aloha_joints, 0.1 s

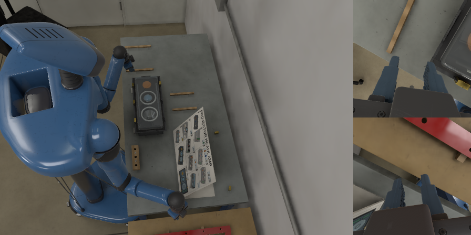R joints 45 0 121 0 -114 18, 328 -465 71, 8 -9 -99, -89 -46 -3, 28. L joints 45 -2 138 0 -114 -43, 331 467 159, 27 26 -93, 7 -96 -26, 40. Torso joints 680. Base. Camera 130 -746 1587, 21 47 -86, 94 -33 6
[0.786, -0.030, 2.413, 0.002, -1.997, -0.750, 0.43, 0.785, -0.008, 2.118, -0.005, -1.993, 0.311, 0.29, 0.680, 0.000, 0.000, 0.000]

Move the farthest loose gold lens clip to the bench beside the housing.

[0.785, -0.031, 2.412, 0.001, -1.996, -0.749, 0.43, 0.783, 0.019, 2.088, -0.005, -1.997, 0.331, 0.29, 0.680, 0.000, 0.000, 0.000]
